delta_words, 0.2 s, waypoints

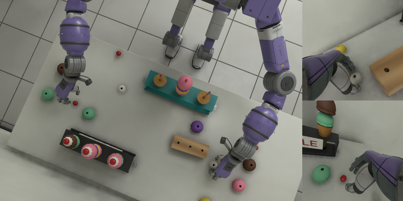R -355 1445 213, 11 99 -13, -79 0 -61, 36, tips 15 21 124, 24 72 125, 6 72 125, -10 40 66. L 278 1495 -89, -16 98 7, 37 0 93, 46, tips 15 -16 124, 24 -77 125, 6 -77 125, -10 -40 67. Base. Camera 2256, 0 99 13, 100 0 0

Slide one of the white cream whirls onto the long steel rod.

R right 0 open 1t500500500i500500500m500499500r500500500 L left 2 down 7 away 1 tipaway 0t500500500i500501500m500500500r500500500 B500500500
